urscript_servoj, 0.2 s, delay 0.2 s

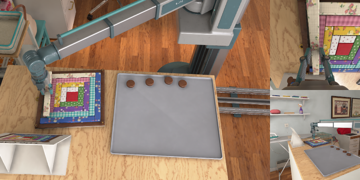R joints -36 90 228 228 0 -90 118, 787 544 60, -1 0 -100, -99 -14 1, 27. Torso joints 660. Camera 373 1256 1220, -1 -54 -84, -100 -3 3
servoj([-0.6352, 1.5686, 0.228, 0.228, 0.0028, -1.5733, 2.0609])
rq_move(185)
set_torso([0.660])

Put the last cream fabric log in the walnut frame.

servoj([-0.6182, 1.5678, 0.233, 0.233, 0.0002, -1.5677, 2.0950])
rq_move(210)
